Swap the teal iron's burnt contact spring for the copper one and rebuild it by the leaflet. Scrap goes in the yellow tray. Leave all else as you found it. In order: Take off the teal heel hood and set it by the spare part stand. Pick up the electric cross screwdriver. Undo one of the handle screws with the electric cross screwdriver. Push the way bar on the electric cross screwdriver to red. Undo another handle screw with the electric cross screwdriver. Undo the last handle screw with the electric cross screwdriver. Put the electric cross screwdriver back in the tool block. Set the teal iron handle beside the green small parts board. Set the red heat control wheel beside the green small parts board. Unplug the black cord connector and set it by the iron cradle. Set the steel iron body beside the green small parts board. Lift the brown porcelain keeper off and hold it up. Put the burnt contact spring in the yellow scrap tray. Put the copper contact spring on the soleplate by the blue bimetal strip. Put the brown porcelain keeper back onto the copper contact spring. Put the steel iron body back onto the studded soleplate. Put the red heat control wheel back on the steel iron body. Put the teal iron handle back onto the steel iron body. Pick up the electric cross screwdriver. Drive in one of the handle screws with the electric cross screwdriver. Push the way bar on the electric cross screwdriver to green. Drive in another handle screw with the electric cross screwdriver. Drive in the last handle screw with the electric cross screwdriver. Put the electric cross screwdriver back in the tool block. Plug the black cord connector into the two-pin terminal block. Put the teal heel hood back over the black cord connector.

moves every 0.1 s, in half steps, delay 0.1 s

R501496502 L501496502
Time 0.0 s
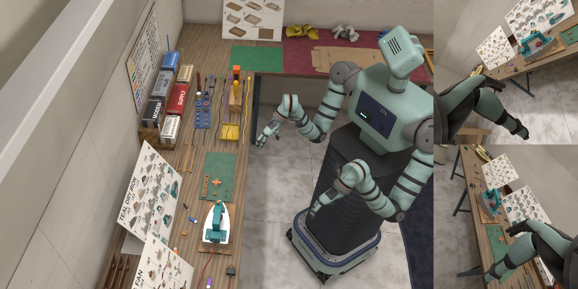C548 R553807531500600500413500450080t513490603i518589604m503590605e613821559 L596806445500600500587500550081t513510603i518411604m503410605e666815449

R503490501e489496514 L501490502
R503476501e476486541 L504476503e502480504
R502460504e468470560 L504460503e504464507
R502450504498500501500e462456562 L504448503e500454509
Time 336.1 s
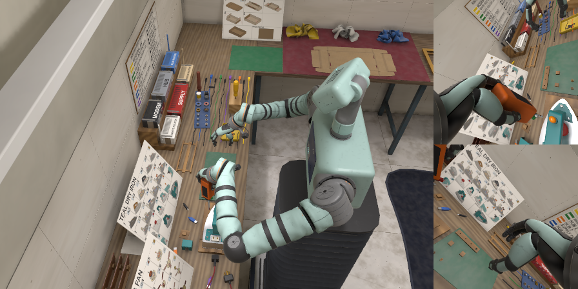C548 R502805529500600500400500509052t513507605i520572605m505572606e578791570 L488802475500600498573499431037t514486605i521437605m505438605e513761387

L557508531500510500500
L548512509
L526506498
L509500495
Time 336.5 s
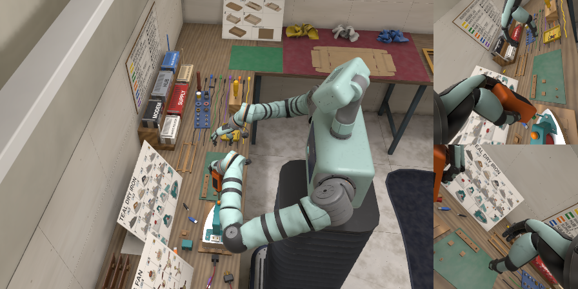C548 R502805529500600500400500509052t513507605i520572605m505572606e578791570 L499805482499600498568499427037t514486605i521437605m505438605e513764391

L504498498502500499500
L502496499
hold
hold
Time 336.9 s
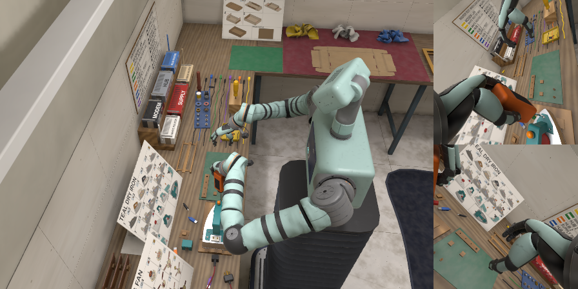C548 R502805529500600500400500509052t513507605i520572605m505572606e578791570 L499806482500600498568499427037t514486605i521437605m505438605e513765390

hold
hold
hold
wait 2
L501500497
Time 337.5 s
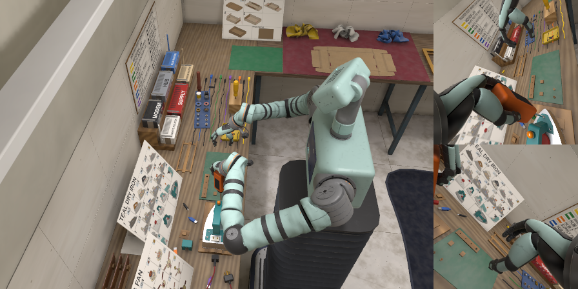C548 R502805529500600500400500509052t513507605i520572605m505572606e578791570 L499805482500600498568499427037t514486605i521437605m505438605e513765390

L501504497501500502500
L501506497
L500506496
L501506497
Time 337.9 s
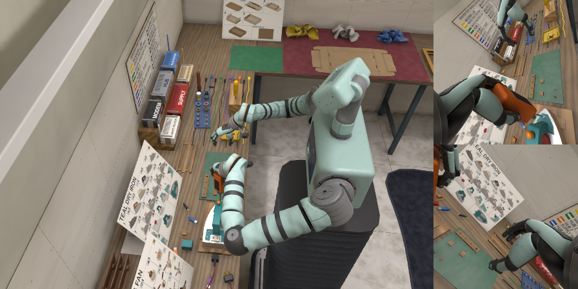C548 R502805529500600500400500508052t513507605i520572605m505572606e578791570 L498808481499600499568500427037t514486605i521437605m505438605e514766390

L504504498
L504504498
L501504497
L501506497e500498500
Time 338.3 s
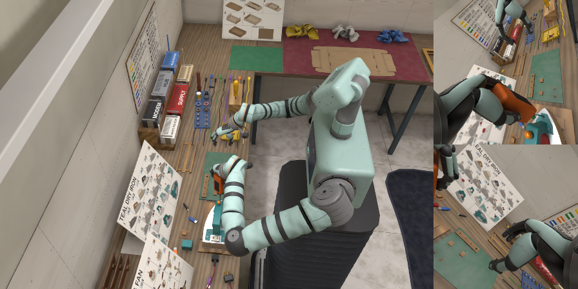C548 R502805529500600500400500508052t513507605i520572605m505572606e578791570 L498809481499600499568500427037t514487605i520437605m505438605e514767390

L503510496
L501512497
L501514497
hold
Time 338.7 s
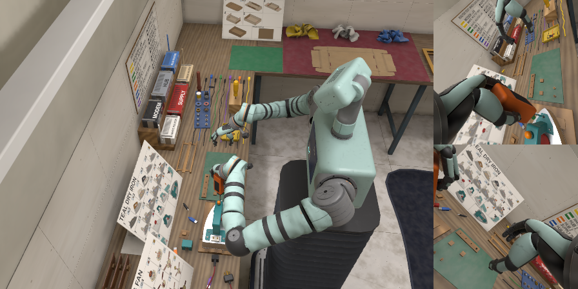C548 R502805528500600500400500508052t513507605i520572605m505572606e578791569 L498810481499600499568500427037t514487604i520438605m505439604e514767390

hold
L501514497
hold
hold
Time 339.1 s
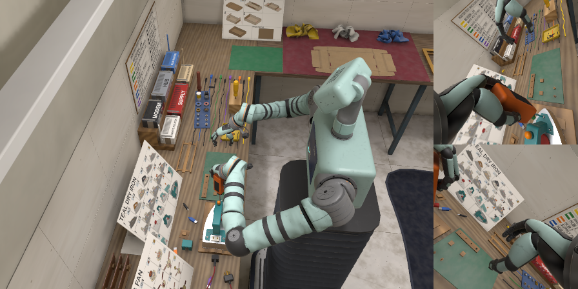C548 R502805528500600500400500508052t513507605i520572605m505572606e578791569 L498810481499600499568500427037t514487604i520438605m505439604e514767390

hold
hold
L503514496
hold
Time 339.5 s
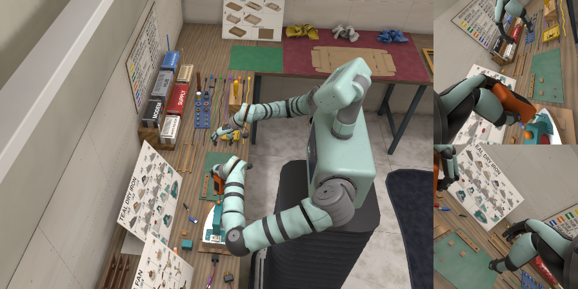C548 R502805528500600500400500508052t513507605i520572605m505572606e578791569 L498810481499600499568500427036t514487604i520438605m505439604e514767390

hold
hold
hold
hold
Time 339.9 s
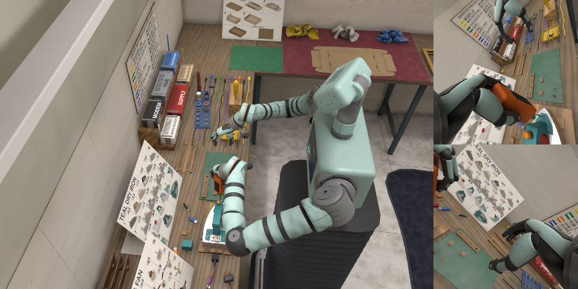C548 R502805528500600500400500509052t513507605i520572605m505572606e578791569 L498810481499600499568500427037t514487604i520438605m505439604e515767390

hold
L503512496
hold
hold
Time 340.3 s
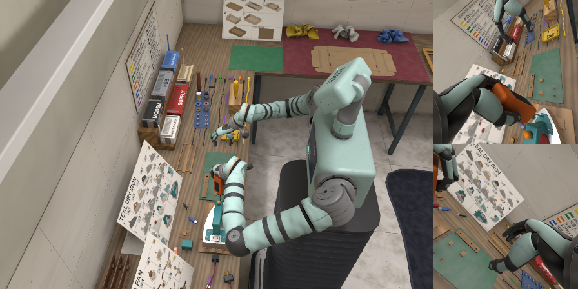C548 R502805528500600500400500509052t513507605i520572605m505572606e578791569 L498810481499600499568500427037t514487604i520438605m505439604e515767390

L501512497
hold
hold
hold
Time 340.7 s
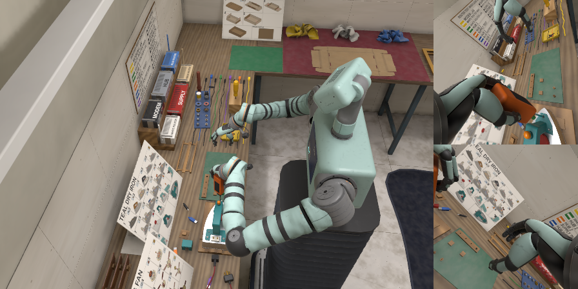C548 R502805528500600500400500508052t513507605i520572605m505572606e578791569 L498810481499600499568500427037t514487604i520438605m505439604e515767390

hold
hold
hold
hold
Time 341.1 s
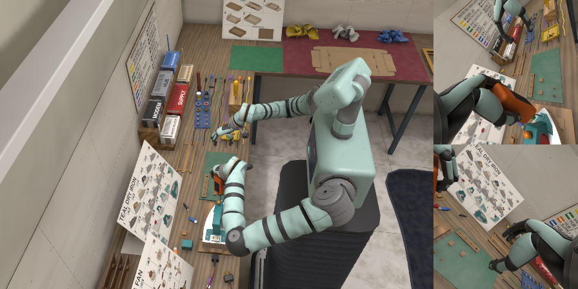C548 R502805528500600500400500509052t513507605i520572605m505572606e578791569 L498811481499600499568500427037t514487604i520438605m505439604e515767390

hold
hold
Lt497472493i499512498m500510497
Lt491472493m500508498
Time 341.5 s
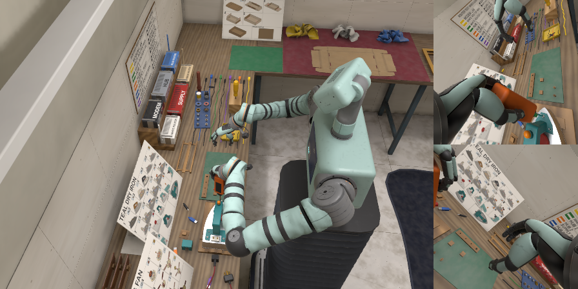C548 R502805528500600500400500508052t513507605i520572605m505572606e578791569 L498811481499600499569500427036t524487604i519437605m505443604e515767390

Lt485472493
Lt483472493i501514497
hold
Lt482472492m501507498
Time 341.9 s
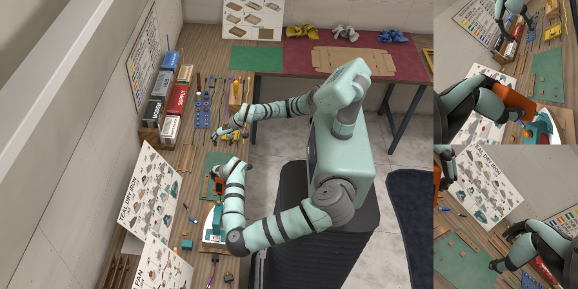C548 R502805528500600500400500509052t513507605i520572605m505572606e578791569 L498811481499600499570500428035t525487604i517436605m504442604e515768390

Lt481472492
hold
L504504500
L504500500
L504496500
L504494498500504500500
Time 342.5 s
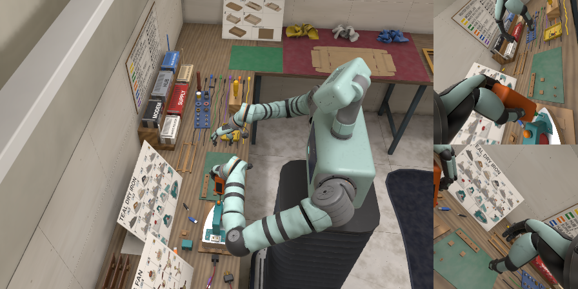C548 R502805528500600500400500508052t513507605i520572605m505572606e578791569 L498810481499600499570500429036t523487604i517436605m504442604e515767390

L504494498500492500500t481473492i503514497m501508497
R504496498 L504492498500480500500
L504492498501474502500
L504494498501472502500
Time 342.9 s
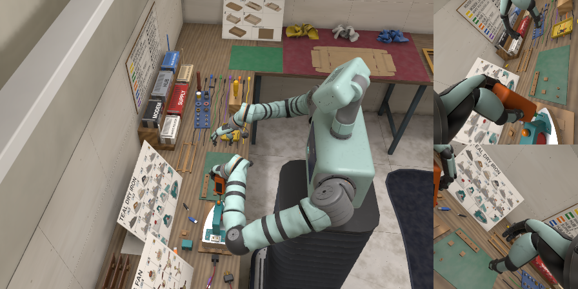C548 R502805529500600500400500509052t513507605i520572605m505572606e578791570 L498810481499600499579500438037t520487604i520436605m505440605e515768392

L502494499500472500500i501513498
L501494497500472500500
L503494496500470500500
L503494496500470500500t491474492i499511498m500513496
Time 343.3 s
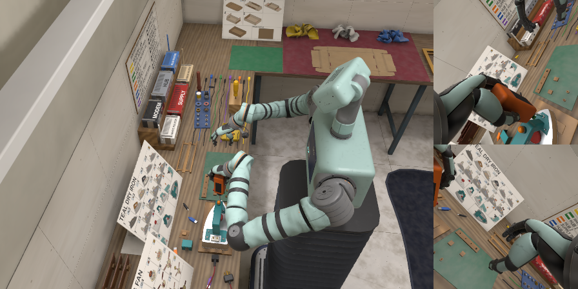C548 R502805529500600500400500509052t513507605i520572605m505572606e578791570 L498810481499600499593500463037t510486604i522436605m506437605e516772398

L503494496500470500500
L503492496500472500500t497476493m499515495e501506524
L504490495500484500500t501476494e498498514
L503488496t504476494
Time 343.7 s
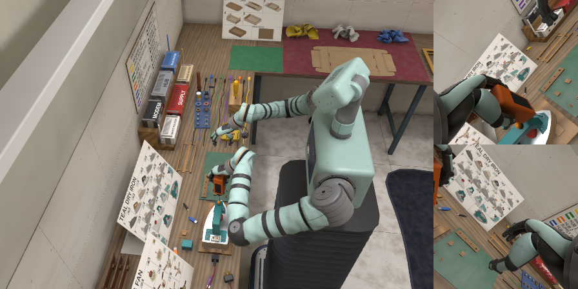C548 R502805529500600500400500509052t513507605i520572605m505572606e578791570 L498810481499600499598500481036t503485603i522438605m507436605e517774402

L504486498t506476494
Lt508476495m498516495
L504494498t510476495
L502494499
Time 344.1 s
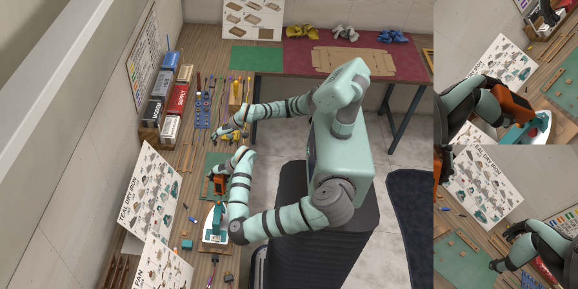C548 R502805528500600500400500508052t513507605i520572605m505572606e578791570 L499809481500600499598500482036t504485603i522438605m507437605e517773402

Lt509475494i498509498
hold
hold
L498474496500506500500t506474494i498510498m498515495
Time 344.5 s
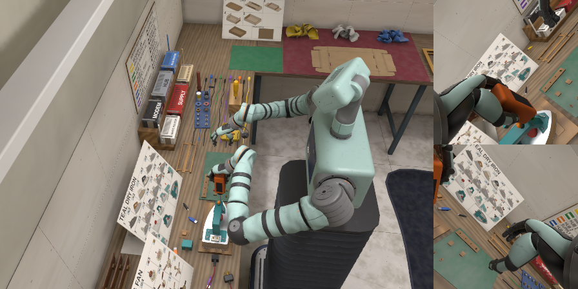C548 R502805529500600500400500509052t513507605i520572605m505572606e578791570 L498809481500600499598500482037t510486604i522437605m507438605e517773403

L489456497500512500500
L477464499501522502500
L467482497502530504500
L453488484502528504500
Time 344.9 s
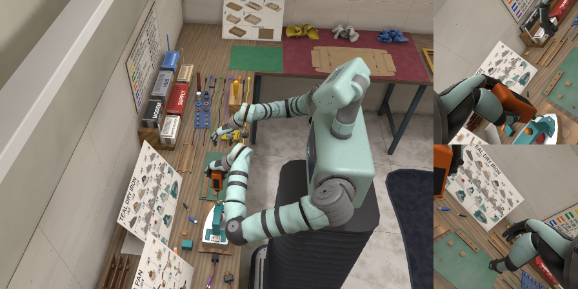C548 R502805529500600500400500508052t513507605i520572605m505572606e578791570 L493803481498600499594501466037t513487605i521437605m506438605e514769399

L447488471502518504500t504473493i498511498
L459490465503494501500
L477492460503472501500
L486494460501464502500
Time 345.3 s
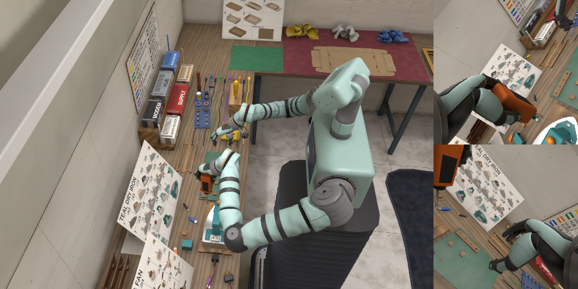C548 R502805528500600500400500508052t513507605i520572605m505572606e578791570 L484802475498600500594502465037t514487605i520437605m506439605e514767393

L487494462500462500500
L487494462500462500500
L486494460498462501500
L486494460498462501500
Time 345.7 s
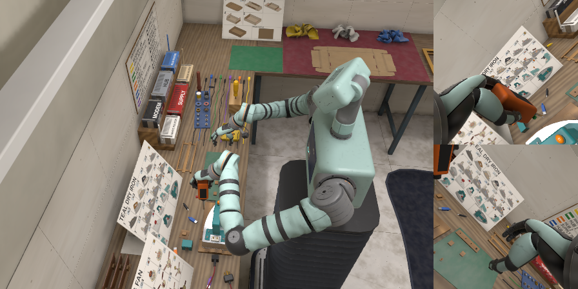C548 R502805529500600500400500509052t513507605i520572605m505572606e578791570 L481801466497600500600503497037t515487605i520437605m506439605e515768391

L487494462500462500500
L487494462500462500500e497496499
L487494462498464501500
L489494465498468501500
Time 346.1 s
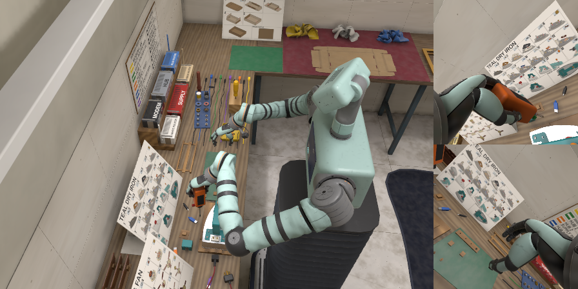C548 R502805528500600500400500509052t513507605i520572605m505572606e578791570 L478801458498600499598503522037t515487605i520437605m506439605e515768391

L491494473498474501500t500473493
L497496486500486500500
hold
hold
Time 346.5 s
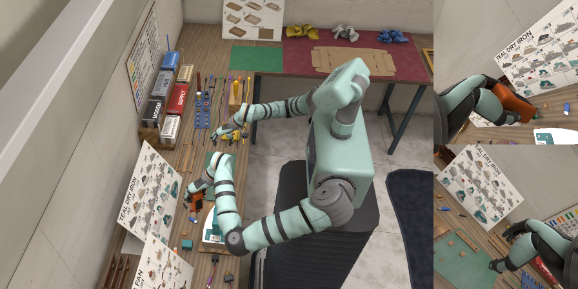C548 R502805528500600500400500508052t513507605i520572605m505572606e578791570 L476801454498600499593503536037t514487605i520437605m506439605e515768391

L502494499
hold
B500497499
B501492498
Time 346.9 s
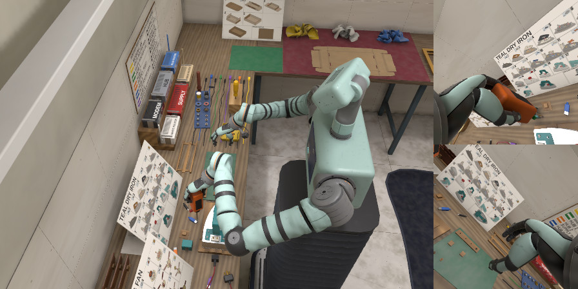C548 R502805529500600500400500509052t513507605i520572605m505572606e578791570 L475801454498600499593503536037t514487605i520437605m506439605e515768391

B502486497
B502480495
B503474493
B504469492
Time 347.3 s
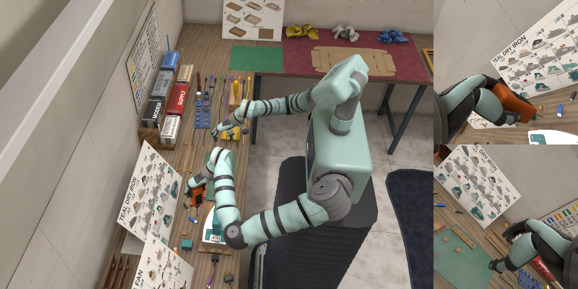C548 R503805536500600501400500510052t513507605i520572605m505572606e579791576 L475801462498600499594502535037t514487605i520437605m506439605e514768397

B504464491
B505459489
B505454488
B505449487
